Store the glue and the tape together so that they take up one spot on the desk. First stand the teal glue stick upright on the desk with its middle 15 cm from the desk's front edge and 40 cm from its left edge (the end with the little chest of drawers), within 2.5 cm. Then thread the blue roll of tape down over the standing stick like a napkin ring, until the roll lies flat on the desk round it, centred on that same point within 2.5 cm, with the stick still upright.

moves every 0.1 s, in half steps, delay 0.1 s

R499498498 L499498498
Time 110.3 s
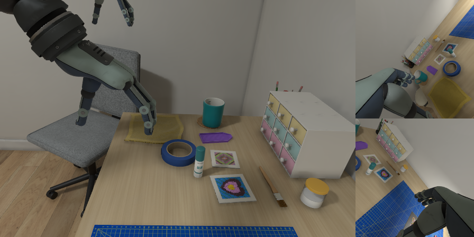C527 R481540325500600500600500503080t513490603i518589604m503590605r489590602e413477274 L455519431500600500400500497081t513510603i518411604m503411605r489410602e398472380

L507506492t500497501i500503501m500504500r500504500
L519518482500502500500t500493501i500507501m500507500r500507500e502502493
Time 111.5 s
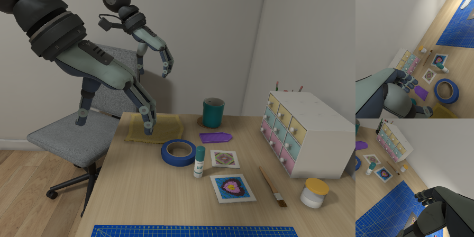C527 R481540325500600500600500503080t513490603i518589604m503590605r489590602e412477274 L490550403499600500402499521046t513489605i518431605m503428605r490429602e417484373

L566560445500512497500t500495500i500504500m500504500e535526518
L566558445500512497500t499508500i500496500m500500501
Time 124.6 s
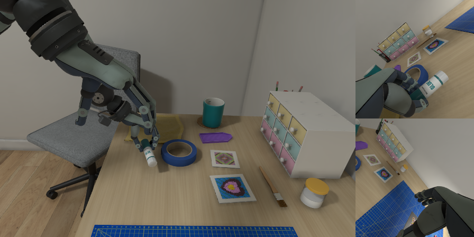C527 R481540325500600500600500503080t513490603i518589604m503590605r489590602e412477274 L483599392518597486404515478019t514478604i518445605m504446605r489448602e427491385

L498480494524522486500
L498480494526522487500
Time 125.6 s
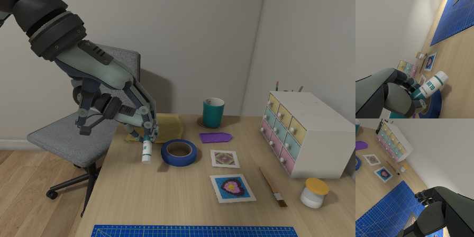C527 R481540325499600500600501503080t513490603i518589604m503590605r489590602e412477274 L484590389545588518413537533019t513478604i518445605m504446605r489448602e425491379

L500490487526522487500e508508514
L500492487524522486500e512514503
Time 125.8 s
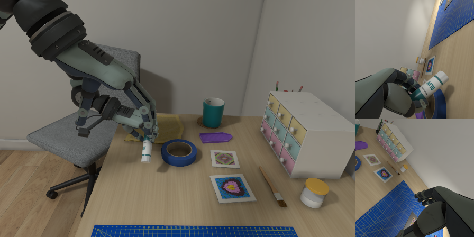C527 R481540325500600500600500503080t513490603i518589604m503590605r489590602e413477274 L484589388551583523418537544019t513478604i518445605m504446605r489448602e426491381

L499492486524524486500e516520500
L500492484527524486500e517520502
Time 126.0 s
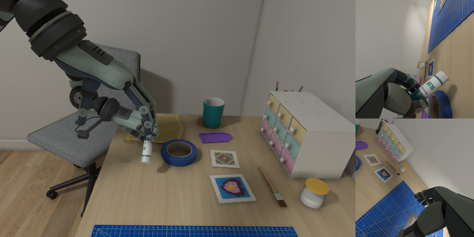C527 R481540325499600500600501503080t513490603i518589604m503590605r489590602e412477274 L485588386557578525425537555019t513478604i518445605m504446605r489448602e428493381

L502494486527524486500
L500494487524522486500
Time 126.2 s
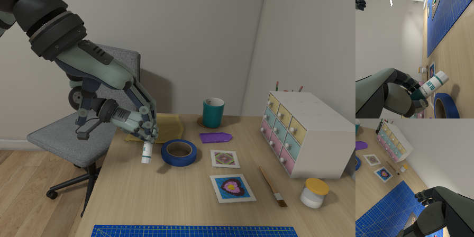C527 R481540325500600500600500503080t513490603i518589604m503590605r489590602e412477274 L485588385562574527430535562019t513478604i518445605m504446605r489448602e428494381

L500496487524522486500
L500496484527524486500
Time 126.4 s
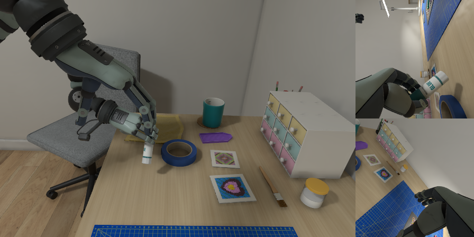C527 R481540325500600500600500503080t513490603i518589604m503590605r489590602e413477274 L486587383569566529439532573019t513478604i518445605m504446605r489448602e432498383

L500496484527524486500e514520534
L500494484526524485500t498484496m500504499e509514559
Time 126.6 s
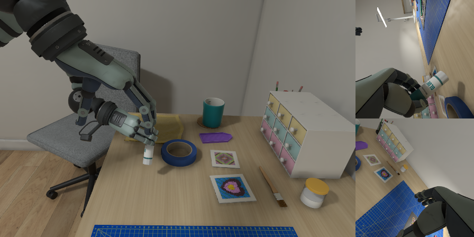C527 R481540325499600500600501503080t513490603i518589604m503590605r489590602e413477274 L486586381575560529448526581019t513478604i518445605m504446605r489448602e433500386

L500494487524524486500e504512566
L499494486526524487500e499510560
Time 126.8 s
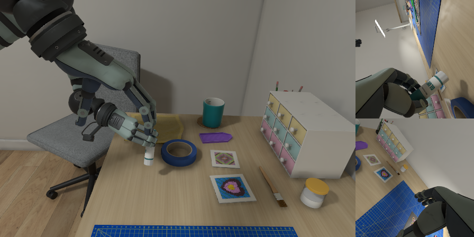C527 R481540325499600500600501503080t513490603i518589604m503590605r489590602e412477274 L487586380580553527457521588020t512478604i518446605m504446605r489447602e434501393

L502496483527524486500e498510552
L504498482527522486500t500483495r501503499e500512538
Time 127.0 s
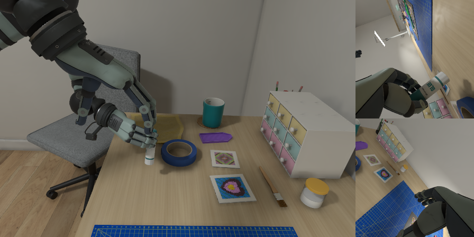C527 R481540325500600500600500503080t513490603i518589604m503590605r489590602e412477274 L487585379584548525463516592020t512478605i518446605m504446605r489447602e433502396

L502502480526522487500e500514533
L501506482524522486500e506520523
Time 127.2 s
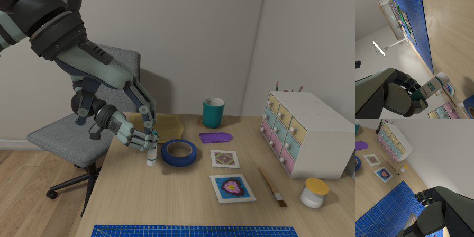C527 R481540325500600500600500503080t513490603i518589604m503590605r489590602e412477274 L488585377588541523472508596020t512478605i518446605m504446605r490447602e433503401

L502518486521520488500e513530510
L500530490517514492500e517536505
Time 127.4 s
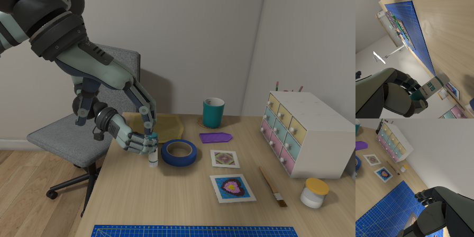C527 R481540325500600500600500503080t513490603i518589604m503590605r489590602e413477274 L488586375592534519480500598020t512478605i518446605m504446605r490447602e434505404

L498536494509508495500e515542519
L498536497e511542527
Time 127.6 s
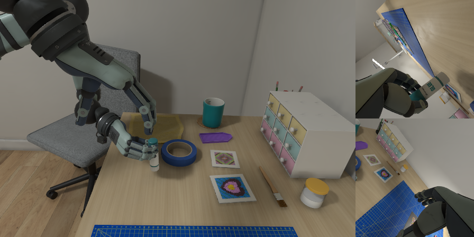C527 R481540325499600500600501503080t513490603i518589604m503590605r489590602e412477274 L489591373594531516485495599020t512478605i518446605m504446605r490447602e436511406

L497522500e505526519
L497506500t501483495r500502499e501510507
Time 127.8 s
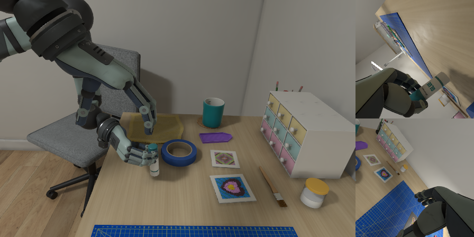C527 R481540325500600500600500503080t513490603i518589604m503590605r489590602e412477274 L489593374594531515485495599020t512478605i518446605m504446605r490447602e437514408

hold
hold
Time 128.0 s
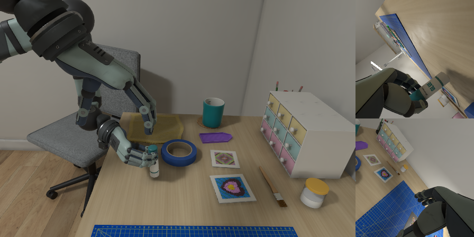C527 R481540325500600500600500503080t513490603i518589604m503590605r489590602e412477274 L489594374594531515485495599019t512478605i518446605m504446605r490447602e437515409

L497504500
L497510500
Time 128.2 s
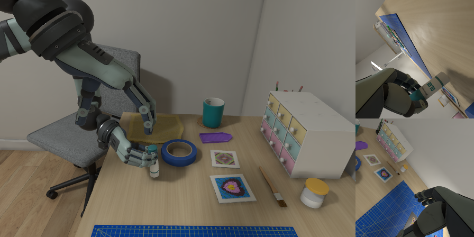C527 R481540325500600500600500503080t513490603i518589604m503590605r489590602e412477274 L489594374594531515485495599019t512478605i518446605m504446605r490447602e437515409

L499512498
L499510498
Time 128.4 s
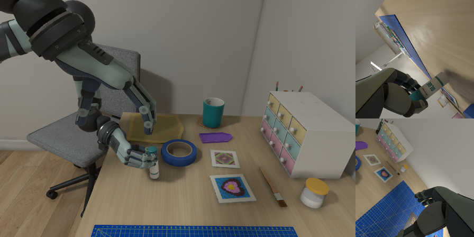C527 R481540325500600500600500503080t513490603i518589604m503590605r489590602e412477274 L489596374594531515485496599019t512478605i518446605m504446605r490447602e437517409

L497506500
Lt502483495
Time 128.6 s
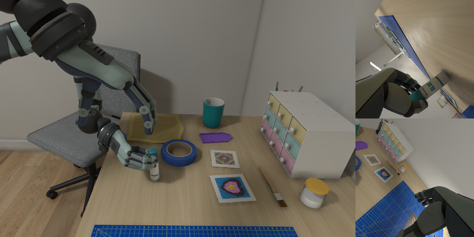C527 R481540325500600500600501503080t513490603i518589604m503590605r489590602e412477274 L489597374594531515485495599019t512478605i518446605m504446605r490447602e438518409

hold
hold
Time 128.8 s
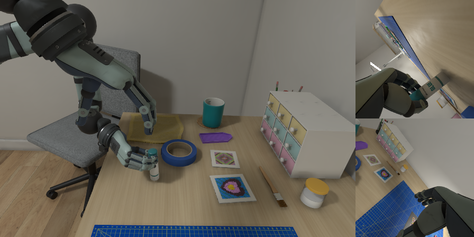C527 R481540325500600500600500503080t513490603i518589604m503590605r489590602e412477274 L489597374594531515485495599019t512478605i518446605m504446605r490447602e438518410

L499500498
L499504498
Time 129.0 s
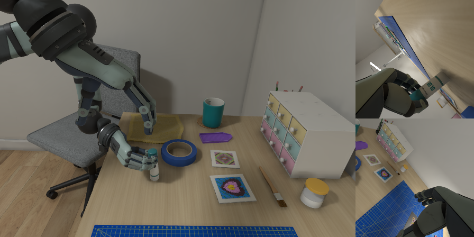C527 R481540325500600500600500503080t513490603i518589604m503590605r489590602e412477274 L489597374594531515485496599019t513478605i518446605m504446605r490447602e438518410

L499506498
L497498500
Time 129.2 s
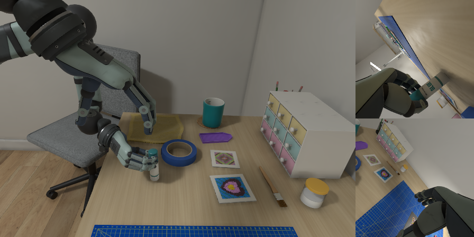C527 R481540325500600500600500503080t513490603i518589604m503590605r489590602e412477274 L489597373594530515485496599019t512478604i518446605m504446605r490447602e438519409

hold
hold
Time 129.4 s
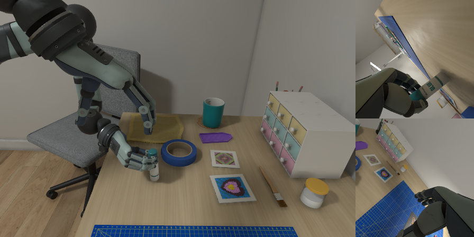C527 R481540325500600500600500503080t513490603i518589604m503590605r489590602e412477274 L489597374594531515485496599019t512478604i518446605m504446605r490447602e438518409

hold
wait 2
L499498498t501491498i500506498m500502499r500501500
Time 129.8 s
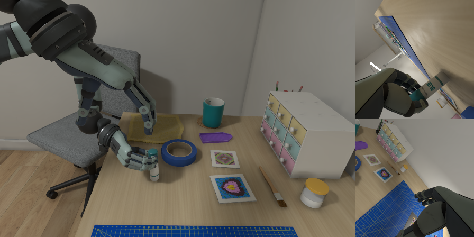C527 R481540325500600500600500503080t513490603i518589604m503590605r489590602e412477274 L489597374594531515485496599019t512478604i518446605m504446605r490447602e438518409

L499496498t500499500i500501500m500501500r500501500
Lt500501500i500499500m500499500r500499500
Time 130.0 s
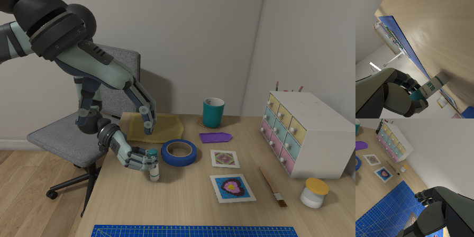C527 R481540325500600500600500503080t513490603i518589604m503590605r489590602e412477274 L489597374594531515485496599021t513479605i518445605m504446605r490447602e438518409

hold
Lt500500499i500499500m500498500r500498500
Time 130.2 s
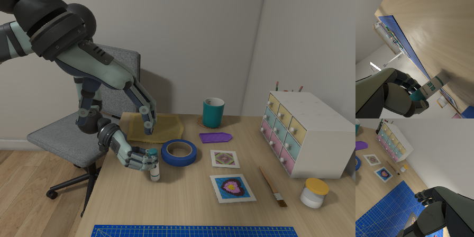C527 R481540325500600500600501503080t513490603i518589604m503590605r489590602e412477274 L489596374594531515485495599023t513480605i518444606m504445606r490446602e438518409

L494496499t500501500i500499500r500498500
L479492496t500504500i500495500m500495500r500495500e494500518
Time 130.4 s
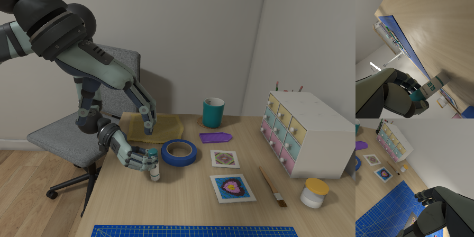C527 R481540325500600500600500503080t513490603i518589604m503590605r489590602e412477274 L489596373594531515485495599023t513480604i518444606m504444606r490445602e438518409

L464488493t500507500i500491500m500492500r500491500
L461480492t500509500i500489500m500489500r500489500e508496468
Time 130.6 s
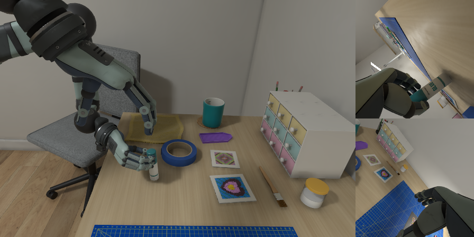C527 R481540325499600500600501503080t513490603i518589604m503590605r489590602e412477274 L486595373594531515485495599027t512482605i518442606m504442606r490443602e437518411

L472480494t500509500i500490500m500490500r500489500e515488442
L488488494t500506500e508492465
